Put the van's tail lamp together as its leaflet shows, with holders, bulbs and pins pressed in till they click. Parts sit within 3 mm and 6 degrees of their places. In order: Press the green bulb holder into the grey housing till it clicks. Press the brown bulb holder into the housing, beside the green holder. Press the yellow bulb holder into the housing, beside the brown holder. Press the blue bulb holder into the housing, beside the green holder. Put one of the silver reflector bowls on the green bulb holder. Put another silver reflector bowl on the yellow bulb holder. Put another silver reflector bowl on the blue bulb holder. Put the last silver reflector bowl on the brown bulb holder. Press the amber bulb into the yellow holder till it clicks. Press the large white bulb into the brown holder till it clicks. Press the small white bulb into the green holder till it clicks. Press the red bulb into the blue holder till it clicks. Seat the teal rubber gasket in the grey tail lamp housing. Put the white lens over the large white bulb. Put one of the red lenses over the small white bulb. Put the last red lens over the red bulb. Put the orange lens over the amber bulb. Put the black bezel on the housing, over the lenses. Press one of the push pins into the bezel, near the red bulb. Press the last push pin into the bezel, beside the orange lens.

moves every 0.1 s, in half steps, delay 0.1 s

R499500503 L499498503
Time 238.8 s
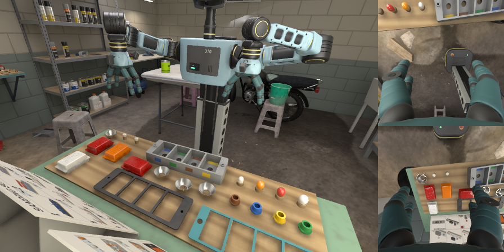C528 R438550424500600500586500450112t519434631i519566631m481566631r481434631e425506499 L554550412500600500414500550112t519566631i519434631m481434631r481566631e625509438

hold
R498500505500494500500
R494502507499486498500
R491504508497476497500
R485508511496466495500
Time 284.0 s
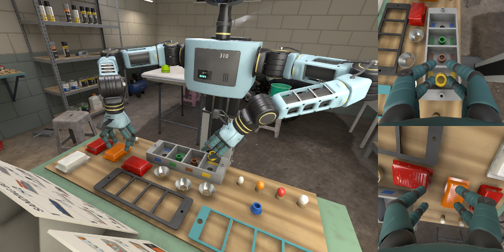C528 R441594390500600500402500521053t519465631i519534631m481534631r481466631e417530462 L523589378443579523538500593017t519517631i519483631m481482631r481518632e627524377

Lm500508498
L501500502
hold
Lr500492497
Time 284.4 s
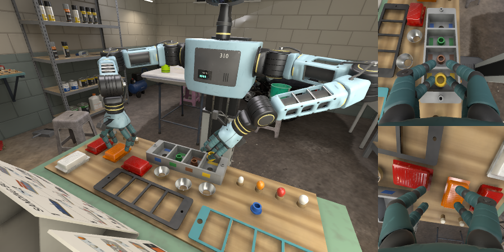C528 R441594390500600500402500521053t519465631i519534631m481534631r481466631e417530462 L522590379443579524538500592017t519517631i519483631m481482631r481517631e626524376

Lm500509497
hold
Lm500510497
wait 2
Lm500510497
Lr500491498
Lm500510497
hold
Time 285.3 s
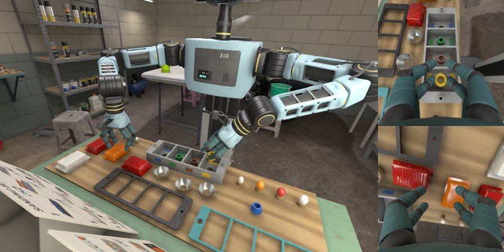C528 R441594390500600500402500521053t519465631i519534631m481534631r481466631e417530462 L522590379443579524538500592017t519517631i519483631m481482631r481518631e627524376

Lm500510497
Lr500490497
hold
L501500502
L501514502m500511496r500490496
L501534502r500489496
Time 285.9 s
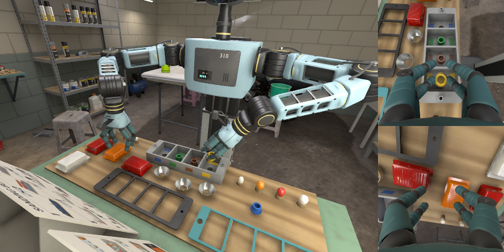C528 R441594390500600500402500521053t519465631i519534631m481534631r481466631e417530462 L522590379443579524538500592017t519517631i519483631m481483631r481518632e627524376

L503548501
L503554501
L504548503
L502538504
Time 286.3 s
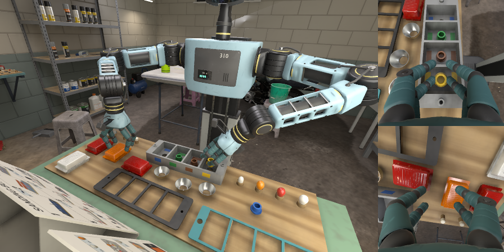C528 R441594390500600500402500521053t519465631i519534631m481534631r481466631e417530462 L522598379443579524538500592017t519517631i519483631m481483631r481518631e625527375

L501522502r500489496
L501510502
hold
Lr500489496
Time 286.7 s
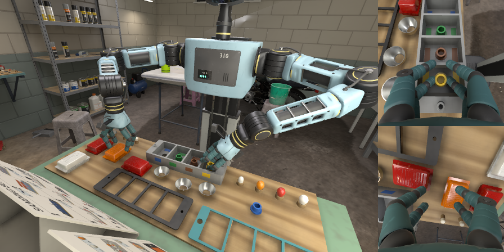C528 R441594390500600500402500521053t519465631i519534631m481534631r481466631e417530462 L522601379443579524538500592017t519517631i519483631m481483631r481517631e624528375

Lm500512496
hold
L501502502
L501504502
Lt500506500i500494500m500505496r500495497
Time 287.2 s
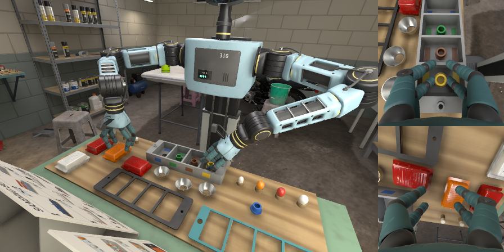C528 R441594390500600500402500521053t519465631i519534631m481534631r481466631e417530462 L523601379443579524538500592017t519517631i519483631m481483631r481517631e624528375

Lm500504496r500496497
Lt500505500m500503497r500497497
Lt500503500i500497500m500503498r500498498
Li500497500m500502499r500499499
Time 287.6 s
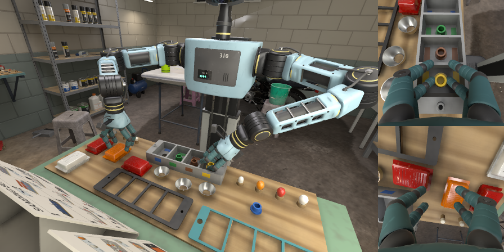C528 R441594390500600500402500521053t519465631i519534631m481534631r481466631e417530462 L522602379443579524538500592027t519522631i519479631m481482629r481518629e624529375

Lt500503500m500501499r500500499
Li500497500m500501500r500501500
Lm500500501r500501501
Lm500499501r500501501
Li500498501m500498501r500502502
Lm500497501r500503501
Lt499500501m500497501
hold
L501494502
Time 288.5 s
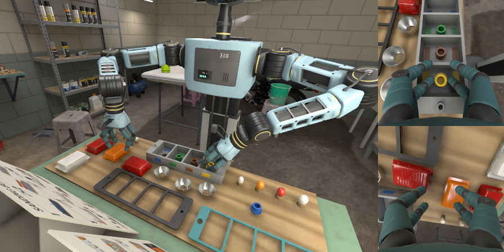C528 R441594390500600500402500521053t519465631i519534631m481534631r481466631e417530462 L523602379443578524538500592032t519524631i519476631m481478631r481522631e624529375

L500484500i500500501m500499500
L500476500i500501500
L501474502t500495499i500505499m500503500r500497500
L502478504t501494499i500507499m500505500r500496500
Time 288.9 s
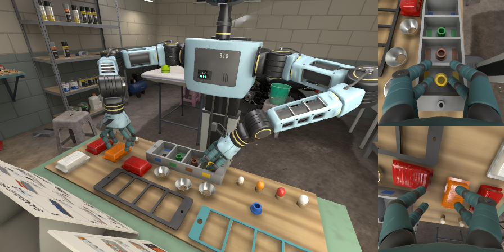C528 R441594390500600500402500521053t519465631i519534631m481534631r481466631e417530462 L522600379443579524538500592032t518524632i519476632m481477631r481523631e625528375

L502486504t501494499r500496500
L501492502t500495500i500505500m500504500r500496500
Lt500496500i500505500m500504500r500496500
L501496502t500496500i500505500m500504500r500496500
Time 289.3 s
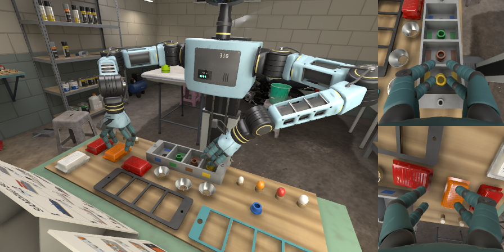C528 R441594390500600500402500521053t519465631i519534631m481534631r481466631e417530462 L523597379443579524538500592018t519516631i519483631m481483631r481518631e625527375

Lt500496500i500505500m500504500r500496500
Lt500496500i500505500m500504500r500496500
Lt500497500m500504500r500496500
L501500502t500498500r500496500e494494496
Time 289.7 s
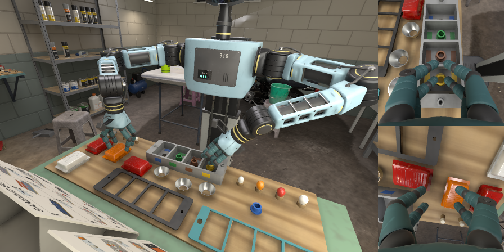C528 R441594390500600500402500521053t519465631i519534631m481534631r481466631e417530462 L523597379443579524538500592007t519511631i519488631m481487631r481513631e625527376

Lt500497499i500505498m500504498r500496498
L501502502t500499500i500501500m500501500r500499500
L501504502t500499499i500503499m500503499r500498499
L501506502t500496499i500507498m500507498r500494498
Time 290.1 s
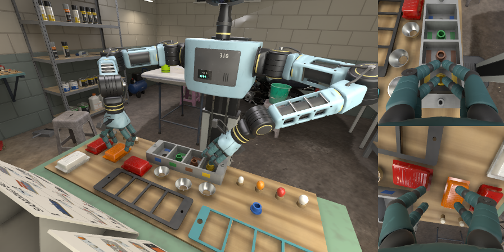C528 R441594390500600500402500521053t519465631i519534631m481534631r481466631e417530462 L523597379443579524538500592001t519509630i519492630m481490630r481510630e625526375

L501510502t500493497i500511495m500511495r500489495
L501514502t500502501i500497501m500498501r500501501
L501516502m500496502r500503502
L501516502
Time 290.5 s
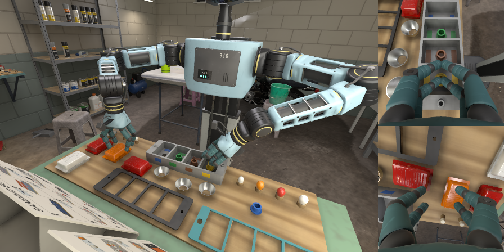C528 R441594390500600500402500521053t519465631i519534631m481534631r481466631e417530462 L523598379443579524538500592000t519508630i519493630m481494629r481507629e625527375

L499520503m500495503r500504503
Lr500505503
Lm500493503r500506503
L501512502m500492503r500507503
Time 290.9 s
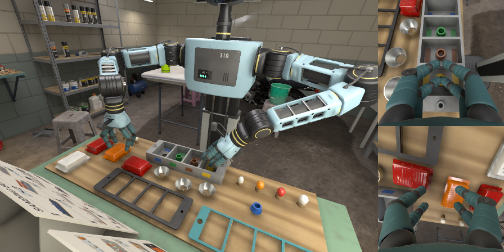C528 R441594390500600500402500521053t519465631i519534631m481534631r481466631e417530462 L522600379443579523538501592003t519510631i519491631m481494629r481506629e624527375

Lm500491503r500508503
Lm500490504r500509504
Lm500490504r500510504
L501508502m500489504r500511505
L501500502m500488504r500512505
L501490502t500510500i500489500m500476504r500524504
L501476502t500515500i500485500m500468503r500532503
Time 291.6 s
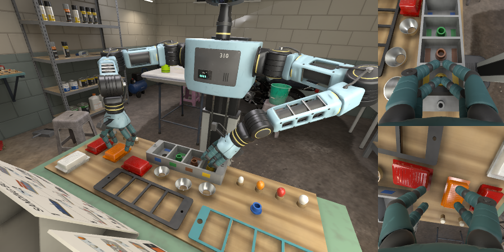C528 R441594390500600500402500521053t519465631i519534631m481534631r481466631e417530462 L522600379443579523538500592003t519510631i519491631m481494629r481506629e624527375

L506462495500498500500t500512500r500533501
L521442474500492500500m500495499r500509499
L540440448500486500500m500506498r500495498
L558456422500480500500m500509498r500489499
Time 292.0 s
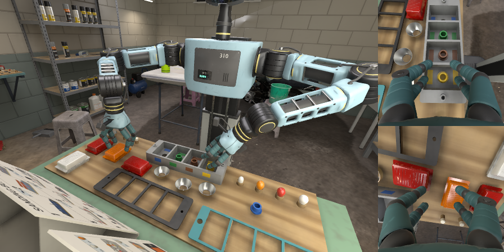C528 R441594390500600500402500521053t519465631i519534631m481534631r481466631e417530462 L524593376443579522536500593032t519524631i519476631m481467632r481535632e627526376

L570478405500476500500m500506499
L576492395500474500500r500495500
L577498392500474500500m500502500
L577500392500474500500
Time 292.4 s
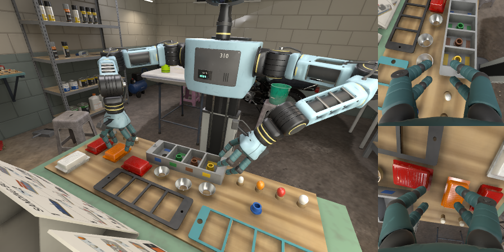C528 R441594390500600500402500521053t519465631i519534631m481534631r481466631e417530462 L536589360440579514523500597032t519524631i519476631m481475631r481526631e635525383

L575500396500474500500
L569500407500476500500
L557504424497480499500
L538514449497486499500
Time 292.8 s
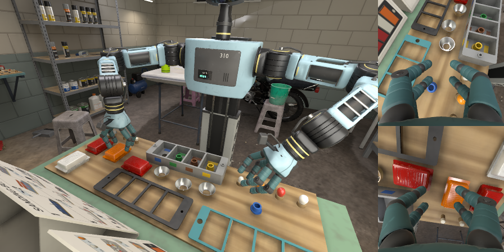C528 R441594390500600500402500521053t519465631i519534631m481534631r481466631e417530462 L548589342438578506509499600033t519524631i519476631m481475631r481525631e638525386

L522520472
Le497496495
hold
hold
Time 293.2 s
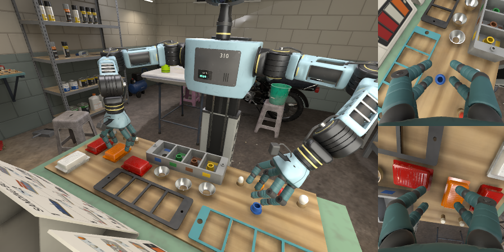C528 R441594390500600500402500521053t519465631i519534631m481534631r481466631e417530462 L552592337438579503505500600033t519524631i519476631m481475631r481525631e639526386

hold
hold
L498516501
L498532501
L500548500
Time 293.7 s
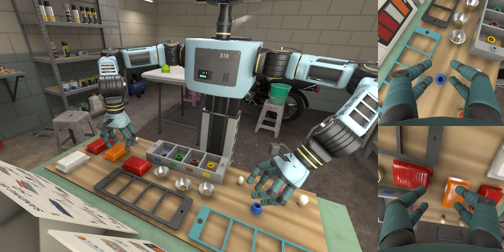C528 R441594390500600500402500521053t519465631i519534631m481534631r481466631e417530462 L552592337438579502504501600033t519524631i519476631m481475631r481525631e638525386

L500552500500500500500
L501548502
L501536502
L501520502
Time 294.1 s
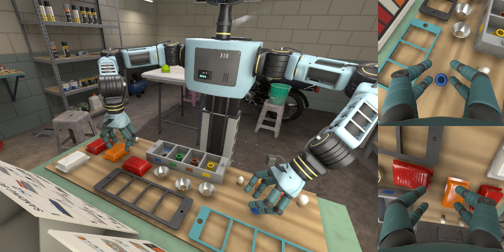C528 R441594390500600500402500521053t519465631i519534631m481534631r481466631e417530462 L551601337438579503505500600033t519524631i519476631m481475631r481525631e636527384

hold
hold
Lt500495500i500504500m500505500r500495500
hold
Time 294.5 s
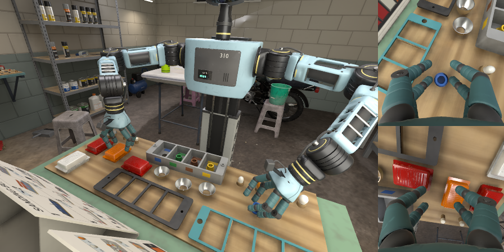C528 R441594390500600500402500521053t519465631i519534631m481534631r481466631e417530462 L552603337438579503504500600033t519524631i519476631m481475631r481525631e636528384

Lt500495500i500504500m500505500r500494500
Lt500496500i500504500m500505500r500495500
Lt500499500i500501500m500501500r500498500
Lt500497499i500505499m500505498r500494498
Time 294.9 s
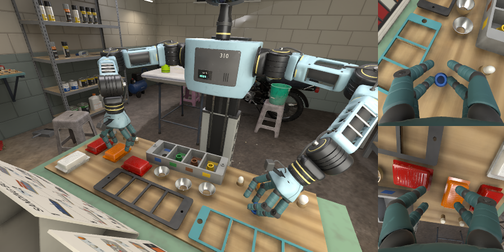C528 R441594390500600500402500521053t519465631i519534631m481534631r481466631e417530462 L552603337438579503504500600022t519518631i519480631m481481631r481519631e636528384

Lt500494498i500509497m500510496r500489496
Lt500493497i500511496m500513495r500487495
Lt500495498m500512496
Lm500511497
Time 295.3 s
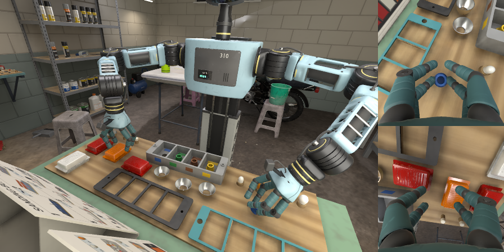C528 R441594390500600500402500521053t519465631i519534631m481534631r481466631e417530462 L552603337438579503504500600009t519513629i519488629m481482630r481517631e636528384

Lt500500501i500501500m500510497r500489496
Lt500506503i500492504m500501501r500499500
hold
hold
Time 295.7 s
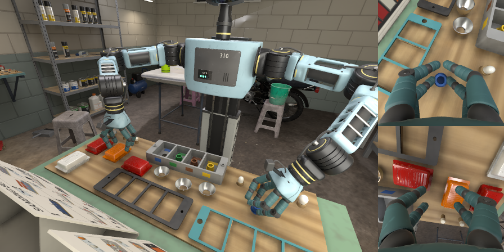C528 R441594390500600500402500521053t519465631i519534631m481534631r481466631e417530462 L552603337438579503504500600006t519512629i519490628m481482631r481517631e636528384

Lm500503500r500498500
hold
Lm500504499
Lr500497500
